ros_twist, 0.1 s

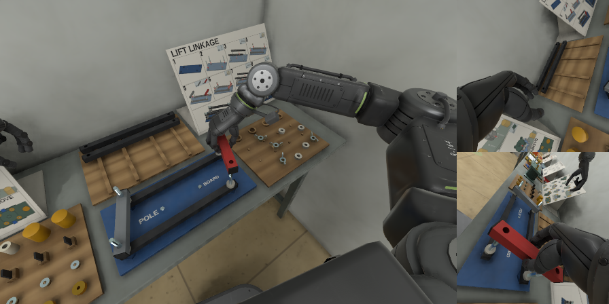R 465 -138 138, 0 0 -100, 7 100 0, 20, tips 12 22 104, 21 54 106, 5 55 105, -8 35 47, -18 35 43. L 516 289 223, 0 0 -100, -95 32 0, 27, tips 12 -19 105, 20 -59 105, 6 -59 106, -8 -34 55, -17 -32 50. Base. Head -20 50. Camera 126 -26 540, 60 -22 -77, -34 -94 0

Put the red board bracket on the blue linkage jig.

right_twist: {linear: {x: 0.007, y: -0.011, z: -0.032}, angular: {x: 0.00, y: 0.00, z: 0.00}}
right_gripper: {position: 0.005}
right_thumb: {thumb_x: 0.000, thumb_y: 0.000, thumb_z: 0.000}
right_index: {index_x: 0.000, index_y: 0.000, index_z: 0.000}
right_middle: {middle_x: 0.000, middle_y: 0.000, middle_z: 0.000}
right_ring: {ring_x: 0.000, ring_y: 0.000, ring_z: 0.000}
right_little: {little_x: 0.000, little_y: 0.000, little_z: 0.000}
left_twist: {linear: {x: 0.000, y: 0.000, z: 0.000}, angular: {x: 0.00, y: 0.00, z: 0.00}}
left_gripper: {position: 0.027}
left_thumb: {thumb_x: 0.000, thumb_y: 0.000, thumb_z: 0.000}
left_index: {index_x: 0.000, index_y: 0.000, index_z: 0.000}
left_middle: {middle_x: 0.000, middle_y: 0.000, middle_z: 0.000}
left_ring: {ring_x: 0.000, ring_y: 0.000, ring_z: 0.000}
left_little: {little_x: 0.000, little_y: 0.000, little_z: 0.000}
cmd_vel: {linear: {x: 0.000, y: 0.000}, angular: {z: 0.00}}
head: {pan: 0.00, tilt: 0.00}
